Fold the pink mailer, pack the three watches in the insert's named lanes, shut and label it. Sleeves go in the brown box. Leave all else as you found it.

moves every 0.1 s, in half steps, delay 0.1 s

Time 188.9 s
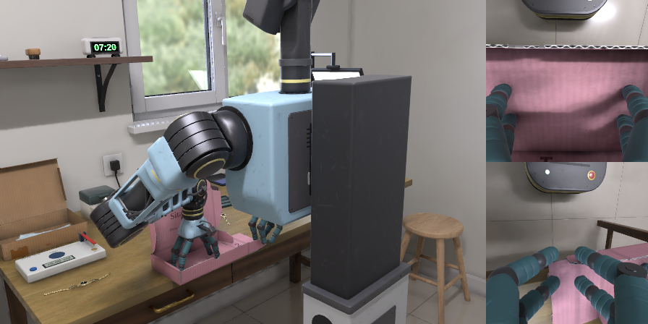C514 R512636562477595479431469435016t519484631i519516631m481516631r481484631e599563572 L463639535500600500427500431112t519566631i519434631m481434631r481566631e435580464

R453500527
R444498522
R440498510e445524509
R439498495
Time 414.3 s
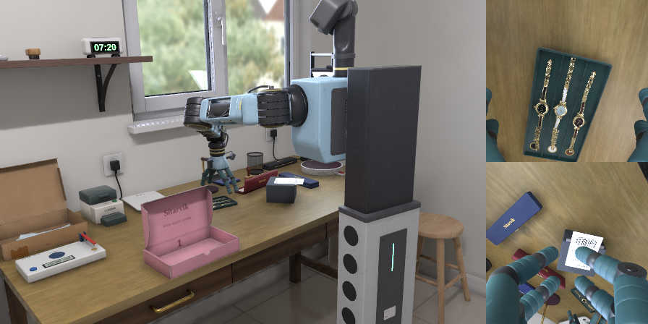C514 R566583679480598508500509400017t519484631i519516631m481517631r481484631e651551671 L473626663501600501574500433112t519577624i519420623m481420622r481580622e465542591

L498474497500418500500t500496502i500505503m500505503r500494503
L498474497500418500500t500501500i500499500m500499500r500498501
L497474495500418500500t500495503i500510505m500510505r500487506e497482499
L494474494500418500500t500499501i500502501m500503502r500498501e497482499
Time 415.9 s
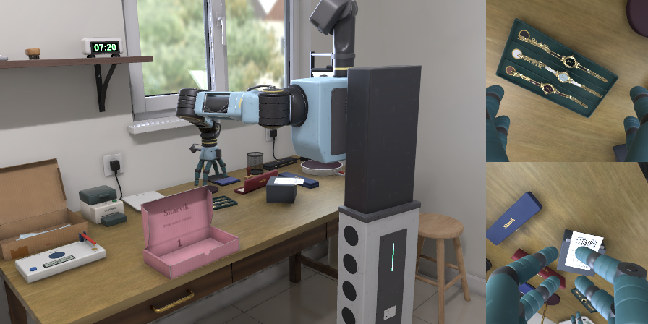C514 R566583679480598508500509400017t519484631i519516631m481517631r481484631e651551671 L466616658500600501544499590112t519572628i519428627m481427627r481573628e461535586

L488518491500418500500
L490522492500418500500
L493522492500418500500e503506505
L494522494500418500500e505502509
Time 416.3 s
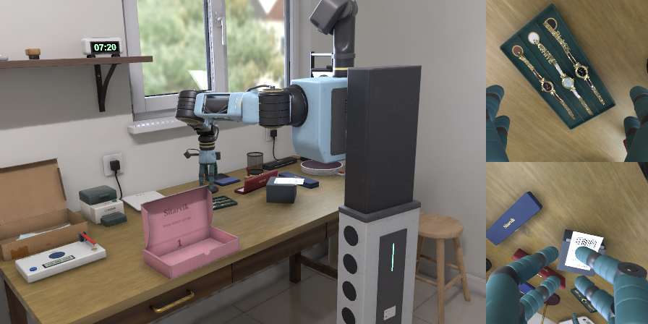C514 R566583679480598508500509400017t519484631i519516631m481517631r481484631e651551671 L463620657500600500494500600112t519572628i519428627m481427627r481573628e461537585

L497522495500420500500
L498522497500430500500
L498524497500442500500
L499524498500462500500
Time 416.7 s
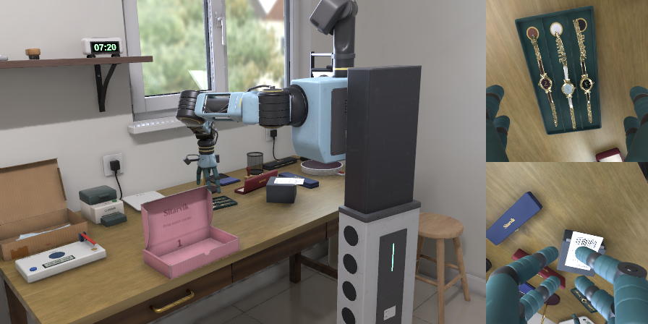C514 R566583679480598508500509400017t519484631i519516631m481517631r481484631e651551671 L463623657500600500458500591112t519572628i519428627m481427627r481573628e461537586

L501522497
L501518497
L501512497
hold
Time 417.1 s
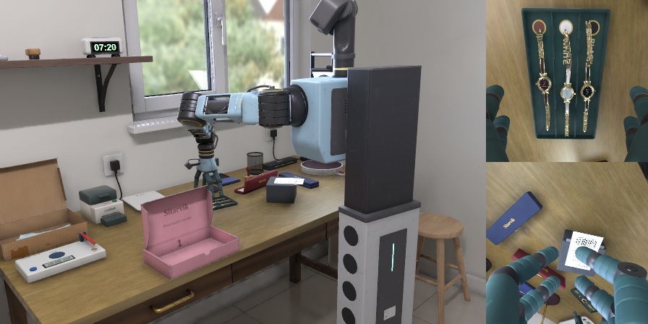C514 R566583679480598508500509400017t519484631i519516631m481517631r481484631e651551671 L463627657500600500447500585112t519572628i519428627m481427627r481573628e462539587

hold
hold
hold
L501510497t500497501i500503501m500503501r500495502
L502520496t500493503i500509504m500510504r500488505
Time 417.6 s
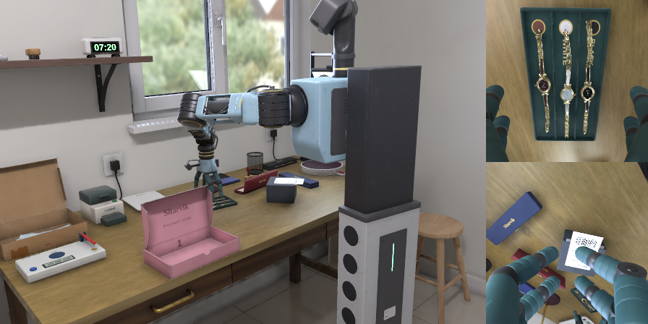C514 R566583679480598508500509400017t519484631i519516631m481517631r481484631e651551671 L463627657500600500447500585112t519572628i519428627m481427627r481573628e462539587

L502532496t500497501i500503501m500504501r500495502
L502538496t500494503i500509504m500510504r500489504
L502538496t500501500i500498500m500498500r500503499
L502538496t500503499i500497499m500496499r500505498
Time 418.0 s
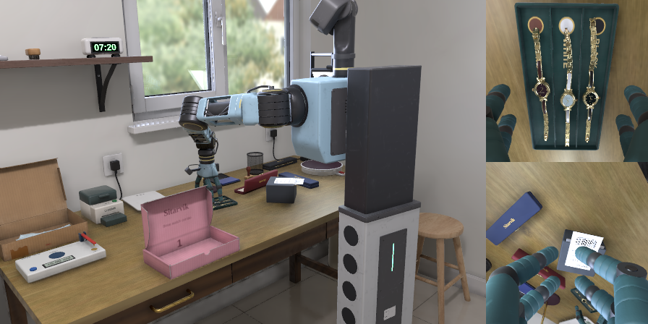C514 R566583679480598508500509400017t519484631i519516631m481517631r481484631e651551671 L463633656500600500447500585112t519566630i519434630m481435630r481563632e463542588

L502530496
L501524497
L501514497
hold
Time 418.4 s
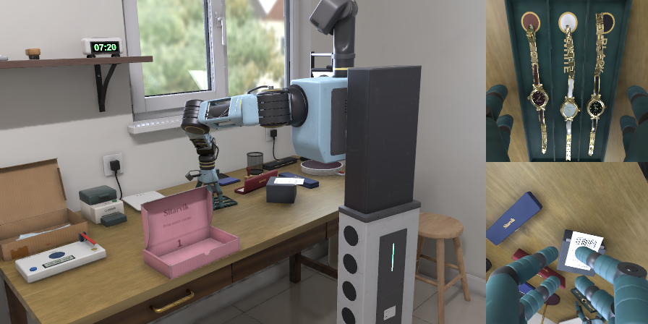C514 R566583679480598508500509400017t519484631i519516631m481517631r481484631e651551671 L463638656500600500447500585112t519570629i519430629m481430629r481569629e464545589

hold
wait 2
L501500497
L501504497
L501506497
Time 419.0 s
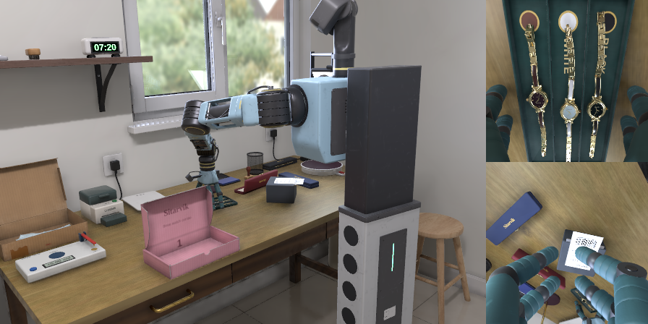C514 R566583679480598508500509400017t519484631i519516631m481517631r481484631e651551671 L463639656500600500447500585112t519570629i519430629m481430629r481570629e464546589

L502508499
L500510500
L500510500
L501508497
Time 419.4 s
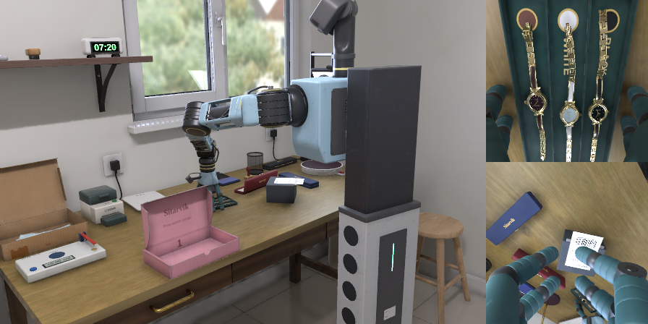C514 R566583679480598508500509400017t519484631i519516631m481517631r481484631e651551671 L463640656500600500447500585112t519570629i519430629m481430629r481570629e465546590

L501498497
hold
hold
hold
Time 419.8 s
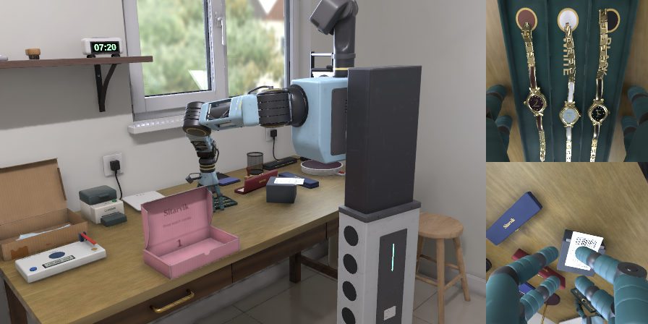C514 R566583679480598508500509400017t519484631i519516631m481517631r481484631e651551671 L463640656500600500447500585112t519570629i519430629m481430629r481570629e465547590

Lt500499500
hold
Lt500499501m500502501r500499501
Lt500497502i500504502m500505502r500495502
Lt500495502i500505502m500506502r500493502
L501498497t500487502i500511502m500512502r500487502
Li500510501
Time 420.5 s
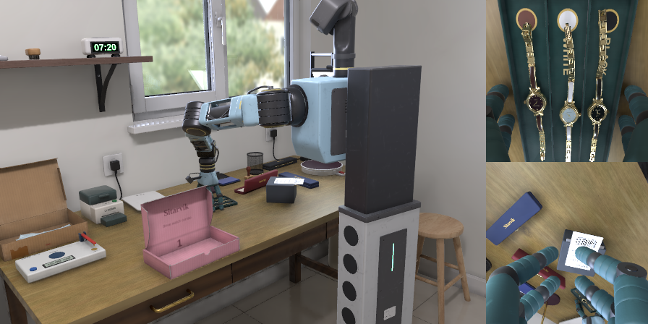C514 R567583679480598508500509400017t519484631i519516631m481517631r481484631e651551671 L463640656500600500447500585112t519567630i519432630m481433630r481566630e465547590

Lt500487500i500514501m500514501r500487500
Lt500499500i500505501m500503501r500497501
Lt500497502i500507503m500508503r500494502
Lt500496502i500508503m500508503r500493503
Li500507502r500493502
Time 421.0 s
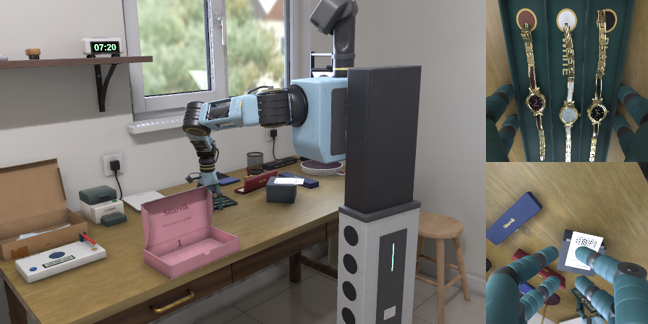C514 R567583679480598508500509400017t519484631i519516631m481517631r481484631e651551671 L463640656500600500447500585103t519559631i519440630m481439631r481559631e465546589

Li500506502
hold
hold
hold
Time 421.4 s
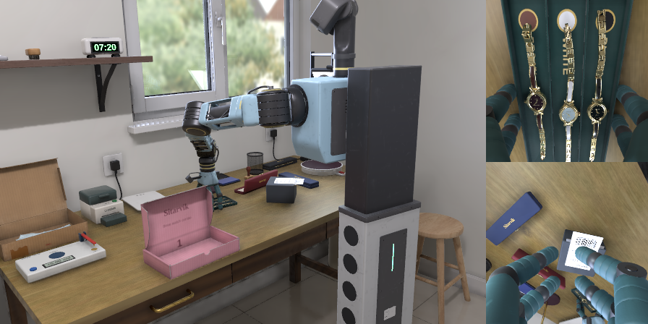C514 R567583679480598508500509400017t519484631i519516631m481517631r481484631e651551671 L463640656500600500447500585101t519558632i519441632m481441632r481558632e465546589

hold
hold
hold
hold
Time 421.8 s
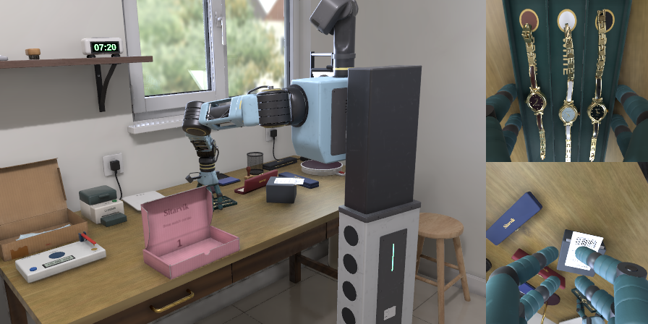C514 R567583679480598508500509400017t519484631i519516631m481517631r481484631e651551671 L463640656500600500447500585099t519557632i519442632m481442632r481557632e465546589

hold
hold
hold
L502496499
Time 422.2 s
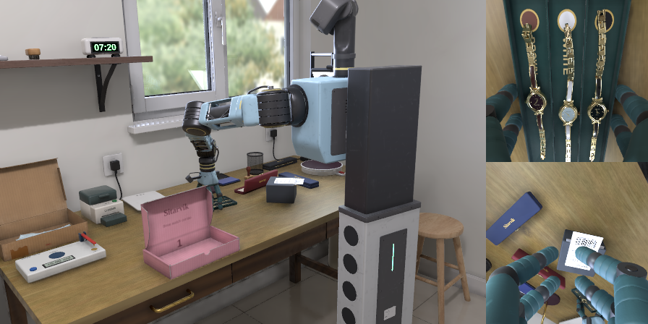C514 R567583679480598508500509400017t519484631i519516631m481517631r481484631e651551671 L463639656500600500447500585098t519557632i519442632m481442632r481557632e465546589

L502488499
L502482499m500504501
L501474497
L501462497
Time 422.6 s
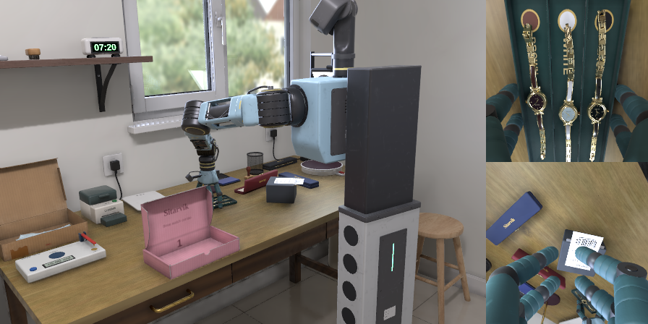C514 R566583679480598508500509400017t519484631i519516631m481517631r481484631e651551671 L463638656500600500447500585097t519556632i519443632m481443632r481556632e464546589

L501450497
L499434498i500502500
L501424497
L502416499
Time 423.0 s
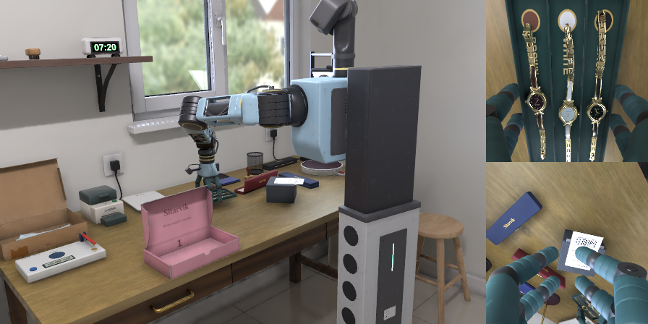C514 R566583679480598508500509400017t519484631i519516631m481517631r481484631e651551671 L463630656500600500447500585096t519556632i519443632m481444632r481556632e463542587

L503416498
L515422486
L527430475
L543430463
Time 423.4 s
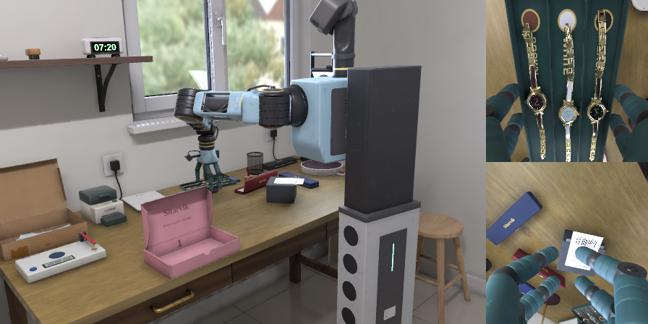C514 R566583679480598508500509400017t519484631i519516631m481517631r481484631e651551671 L464617655500600500447499585096t519556632i519443632m481444632r481556632e460535584

L552428455499502498500
L556422450
L560420448e488458456
L560420448499502498500e492460463
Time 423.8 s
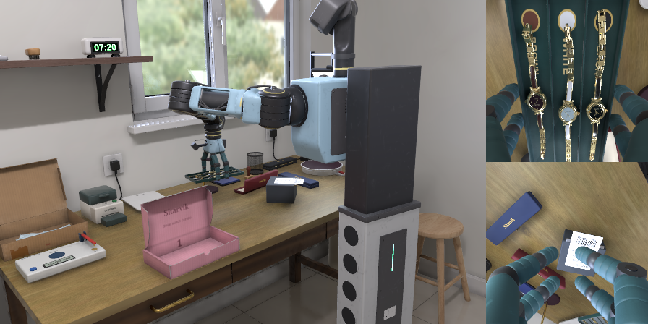C514 R566583679480598508500509400017t519484631i519516631m481517631r481484631e651551671 L472605648500600501447499585096t519556632i519444632m481444632r481555632e457529577

L560420448m500502500e493462462
L560420448e495466465
L559422450499502498500
L554430454
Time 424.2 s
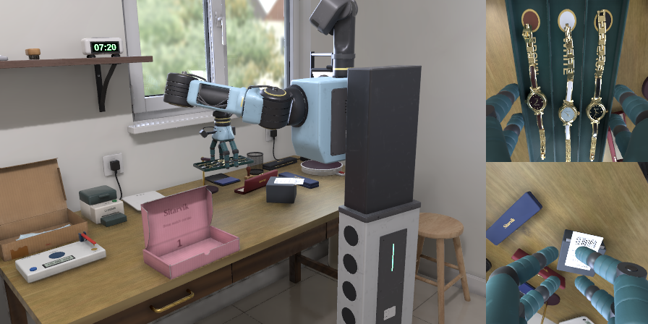C514 R566583679480598508500509400017t519484631i519516631m481517631r481484631e651552671 L481592640500600501448499585096t519556632i519444632m481444632r481555632e456522570

L548440459
L532458471498502501500
hold
hold
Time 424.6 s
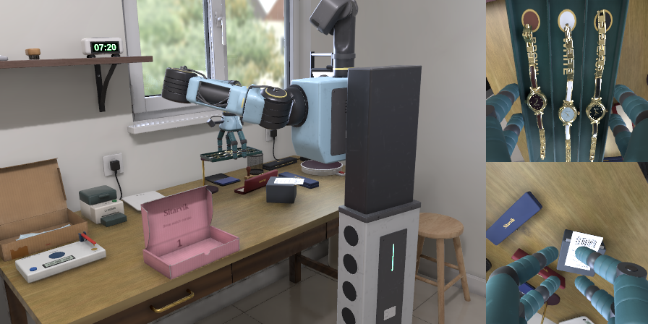C514 R566583679480598508500509400017t519484631i519516631m481517631r481484631e651551671 L488583635500600501449499586096t519556632i519444632m481444632r481555632e455519566

L502496496499500498500
hold
hold
B496499500
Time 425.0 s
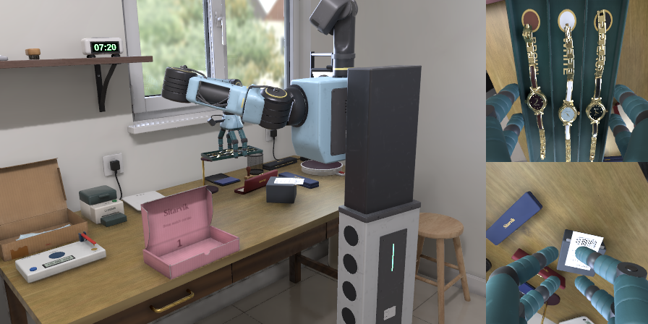C514 R566583679480598508500509400017t519484631i519516631m481517631r481484631e651551671 L489583634500600500449500586096t519556632i519444632m481444632r481555632e456518565

L502500499 B485497500
B471494500
B457491501
B448489501
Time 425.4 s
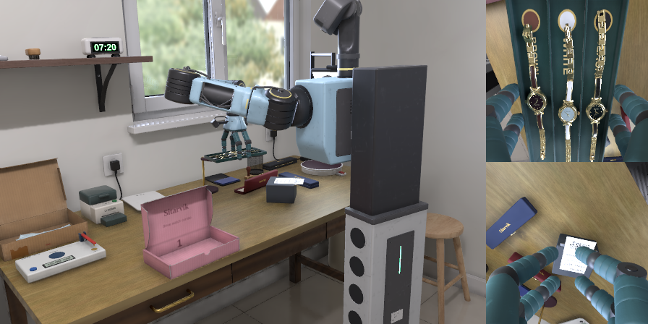C514 R571584673480598508501508400017t519484631i519516631m481517631r481484631e655551666 L494583628501600500449501586096t519556632i519444632m481444632r481555632e460518560

B444488501
B447488500
B454490500
B465493501
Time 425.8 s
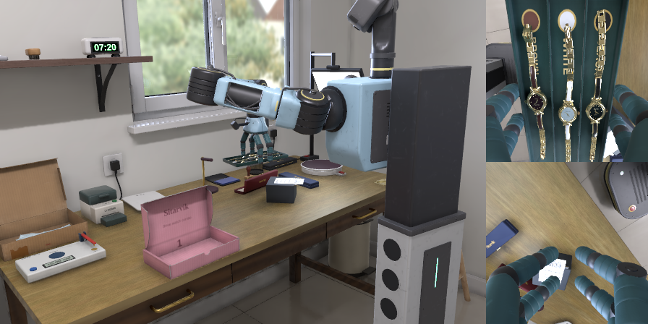C514 R590583653480598509501509400017t519484631i519516631m481517631r481484631e674552645 L513582608500600500449500586096t519556632i519444632m481444632r481555632e479518540

B479496501
B494501503
B506512514
B514526531
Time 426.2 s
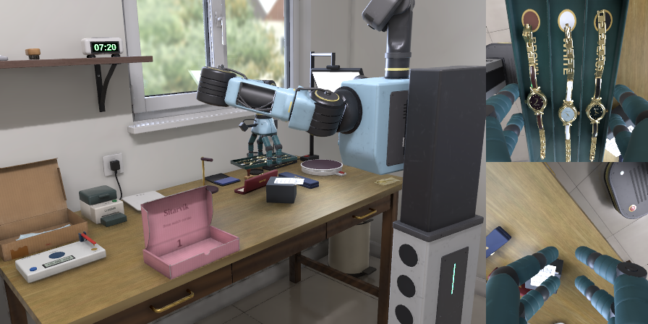C514 R593583648479597508501509400017t519484631i519516631m481517631r481484631e677552641 L515582603500600500448500585096t519556632i519444632m481444632r481555632e482518535

B518539546
B520545554
B519544552
B515536542
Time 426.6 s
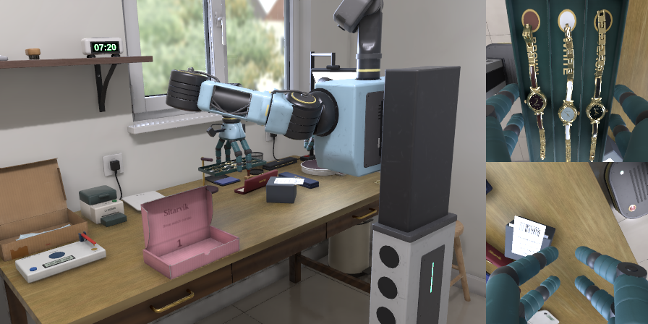C514 R556583643479598505516509402017t519484631i519516631m481517631r481484631e646552647 L486583587501600500437500577096t519556632i519444632m481444632r481555632e467519517

B509522526
hold
hold
hold
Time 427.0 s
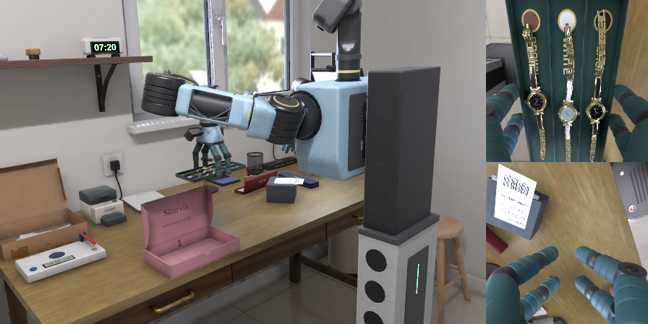C514 R541583638479598504522509403017t519484631i519516631m481517631r481484631e626551648 L475583578501600501432500573096t519556632i519444632m481444632r481555632e458518504

hold
hold
hold
hold
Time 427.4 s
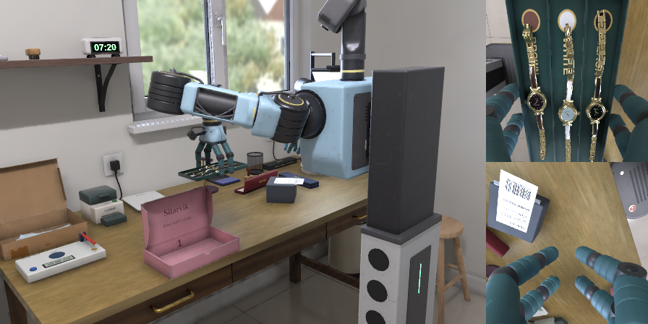C514 R542583639479598504522509403017t519484631i519516631m481517631r481484631e627551649 L476583578500600500432500573096t519556632i519444632m481444632r481555632e458518504

hold
hold
hold
hold
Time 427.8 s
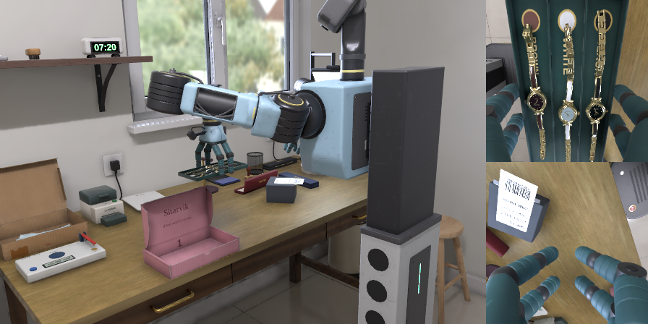C514 R543583639478598504522509403017t519484631i519516631m481517631r481484631e627551649 L476583578500600500432500573096t519556632i519444632m481444632r481555632e458518504

hold
hold
hold
E514501
E540505
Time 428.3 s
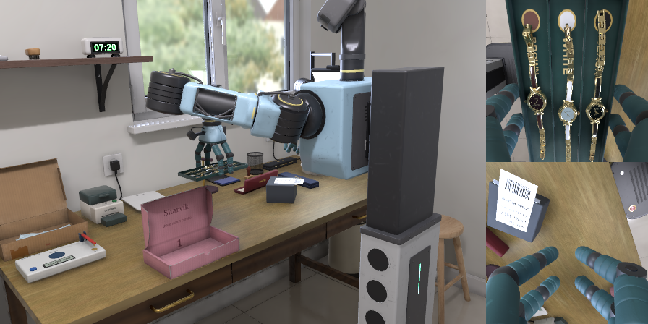C514 R542583639478598504522509403017t519484631i519516631m481517631r481484631e627551649 L476583578500600500432500573096t519556632i519444632m481444632r481555632e458518504

E569509
E583511
E575510
E549506
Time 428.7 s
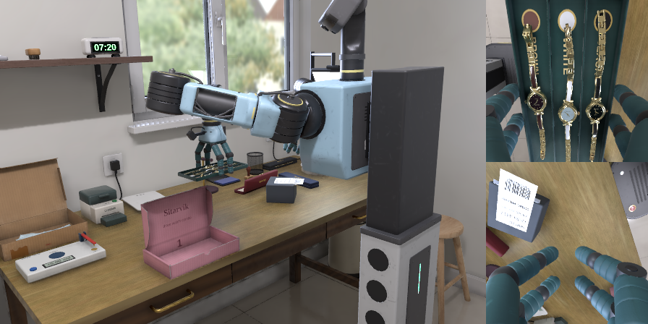C514 R542583639478598504522509403017t519484631i519516631m481517631r481484631e627551649 L476583578500600500432500573096t519556632i519444632m481444632r481555632e458518504

hold
hold
hold
hold
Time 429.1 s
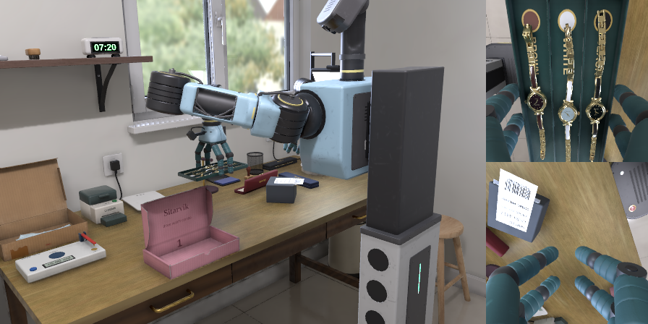C514 R542583639478598504522509403017t519484631i519516631m481517631r481484631e627551649 L476583578500600500432500573096t519556632i519444632m481444632r481555632e458518504

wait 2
R488512477498494502500t500506500i500495500m500495500r500505500 L504508478
R471528456496486506500 L505520456
R453542430493482508500t500506500i500495500m500495500 L505534430
R442552415493480508500t500506500i500495500m500495500r500505500 L506540414
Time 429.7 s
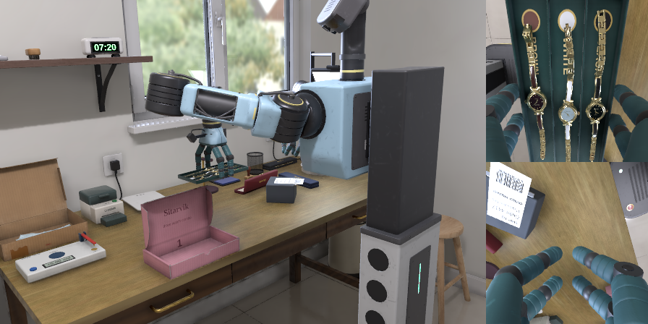C514 R540586635477597502526508404008t519489631i519513631m481513631r481488631e625553649 L476585575500600500432500573096t519556632i519444632m481444632r481555632e458519502

R437556407493480508500t500506500i500495500m500495500r500505500 L507544406
R435558403491478507500t500505500i500495500m500495500 L507546406
R435560403491478507500i500495500m500495500r500505500 L505550408
R435560403491478507500t500503499i500497499m500498499r500502499 L503554412
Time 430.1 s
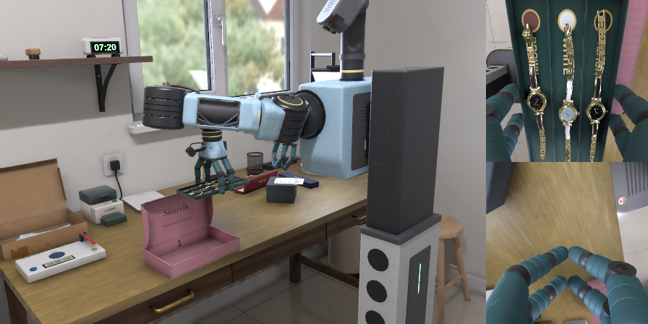C514 R529595620474596495536505407000t519494632i519508631m481508631r481492631e615560648 L477592560500600501432499573096t519556632i519444632m481444632r481555632e459525488

R435560403493480510500t500508496i500489495m500490495r500510495 L496564417
R435560403493480510500t500505498i500494497m500495498r500505498 L487572427
R435560403493480510500 L476582440498500500500r500497501
R433560405491478507500 L467586453t500498501
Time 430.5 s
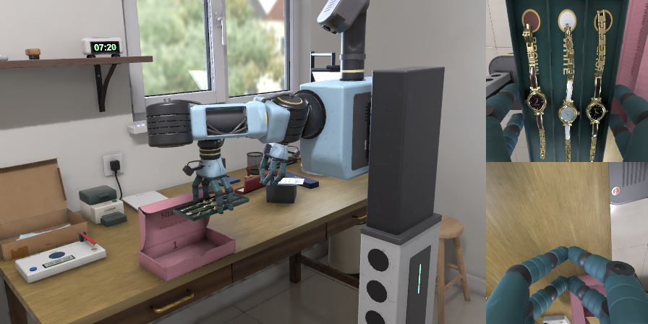C514 R517606602471595486548502412000t519495631i519507631m481507631r481494631e601569642 L475605546500600501432500573096t518556632i519444632m481444632r481555632e464534472

R435562405491478507500 L464582467
R437560405491478509500 L464574477
R441556409491480509500t500503498 L471560484t500499500
R446552420493480510500i500495498m500496498 L477546490
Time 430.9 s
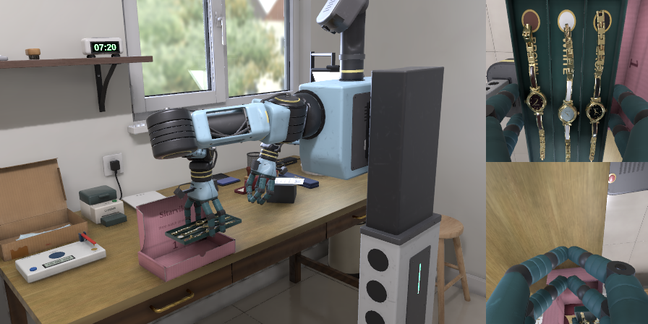C514 R507615589470593479557500418000t519495631i519508631m481507631r481494631e592574637 L470616542501600500432500573095t518555633i519444632m481444632r481555633e465536470

R455542434493480510500 L486528493
R468532451493480510500r500504498
R480520470
R493508485496492504500t500503499
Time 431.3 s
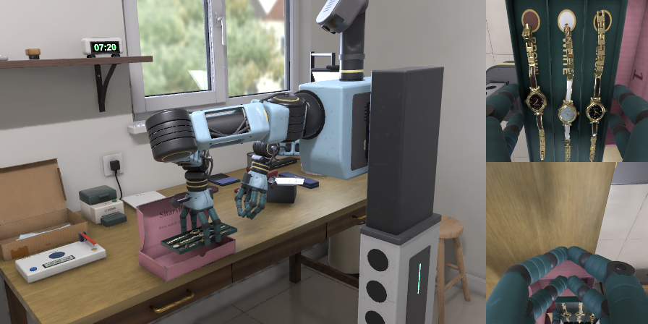C514 R499622578468591472566500425000t519495631i519508631m481507631r481494631e585578630 L467621541500600500432500573095t518555632i519444632m481444632r481555633e465537470

hold
R502500498i500496498
hold
Rt500503498
hold
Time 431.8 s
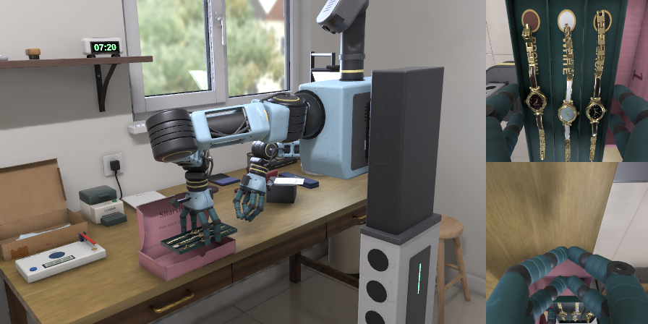C514 R499623577468590470568500427000t519495631i519508631m481507631r481494631e584578629 L467621541500600500432500573095t518555632i519444632m481444632r481555633e465537470

Rt500502499i500496498
R504498502t500502499
hold
R504498502r500503498
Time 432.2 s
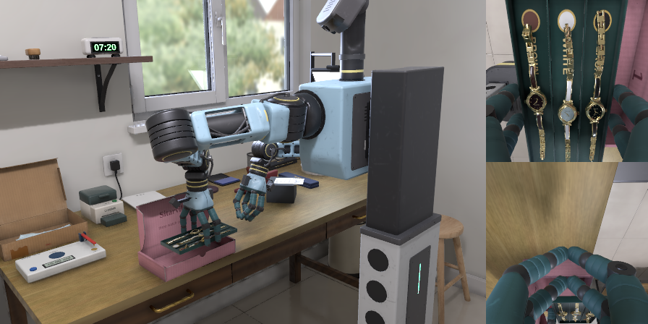C514 R499623577468590470568500427000t519495631i519508631m481507631r481494631e584578629 L467621541500600500432500573095t518555632i519444632m481444632r481555633e465537470

Rm500497498
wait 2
R493496487 L492502505504500504500
R480492474t500502499 L481506511506500506500
R467488459 L469512516507500509500
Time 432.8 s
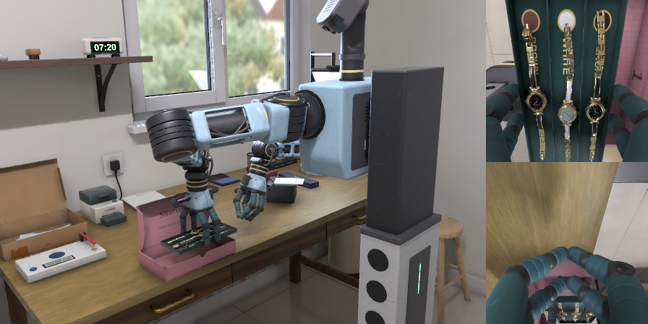C514 R498622577468590470568500427000t519495631i519508631m481507630r481494630e584578629 L467621541500600501432499573095t518555632i519444632m481444632r481555633e465537470

R460486451i500497498 L463516517507500509500
R456484445 L462518519509502509500
R454482442 L468518520509502509500
R454482442 L477516516509500509500
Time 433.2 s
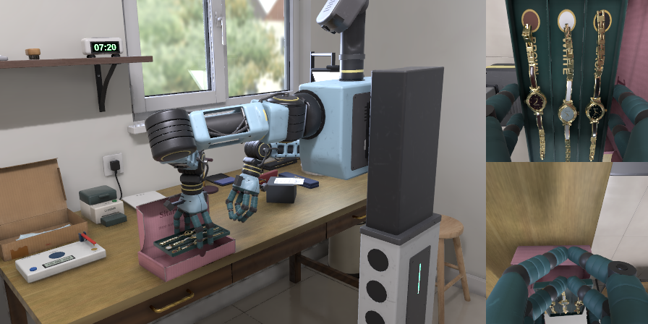C514 R491620568469590470568499427000t519495631i519508630m481507630r481494630e574577622 L460625544495600505432493573095t518555632i519444632m481444632r481555633e464537472

R452482444 L485512513509500509500
R450484446 L493508508
R447488452
R447494462 L502500502502500502500
